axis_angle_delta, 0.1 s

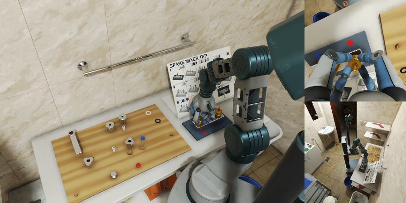R 213 -374 76, 0 0 -100, 99 -15 0, 28, tips 0 -23 157, 22 0 157, 0 23 158, -25 0 157. Base. Camera 55 463 916, 34 -66 -67, -88 -47 2

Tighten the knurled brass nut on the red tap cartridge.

position: -0.1 0.0 0.0; rotation: 0.06 0.12 -0.99 1.0; gripper: 1.4; thumb: 0.0 0.5 -0.2; index: -0.8 0.0 -0.3; middle: 0.0 -0.8 -0.3; ring: 0.8 0.0 -0.3
base: 0.0 0.0 0.0
